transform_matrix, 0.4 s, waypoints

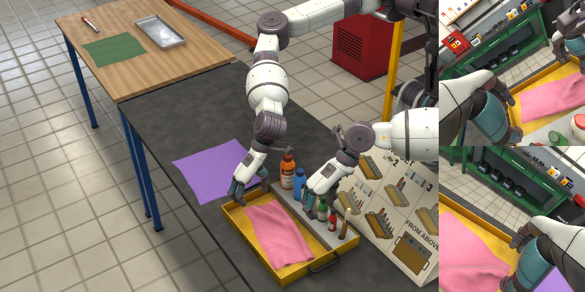R 844 12 99, -10 2 -99, 99 -7 -10, 66, tips 21 15 153, 30 101 155, 6 101 155. L 762 247 181, -1 0 -100, -100 4 1, 48, tips 22 -23 153, 30 -91 155, 6 -91 155. Base. Camera 1509 1013 1288, -38 -68 -63, -83 55 -9
right matrix: 0.074 0.992 -0.102 0.844 0.997 -0.072 0.019 0.012 0.012 -0.103 -0.995 0.099; gripper: 0.066; thumb: 0.021 0.015 0.153; index: 0.030 0.101 0.155; middle: 0.006 0.101 0.155
left matrix: -0.043 -0.999 -0.009 0.762 -0.999 0.043 0.003 0.247 -0.002 0.009 -1.000 0.181; gripper: 0.048; thumb: 0.022 -0.023 0.153; index: 0.030 -0.091 0.155; middle: 0.006 -0.091 0.155
base: 0.000 0.000 0.000

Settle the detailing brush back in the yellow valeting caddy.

right matrix: 0.074 0.992 -0.103 0.844 0.997 -0.072 0.018 0.012 0.011 -0.104 -0.995 0.099; thumb: 0.021 0.015 0.154
left matrix: -0.009 -0.993 0.122 0.690 -1.000 0.007 -0.017 0.282 0.016 -0.122 -0.992 0.191; gripper: 0.044; thumb: 0.022 -0.026 0.153; index: 0.030 -0.090 0.155; middle: 0.005 -0.091 0.155
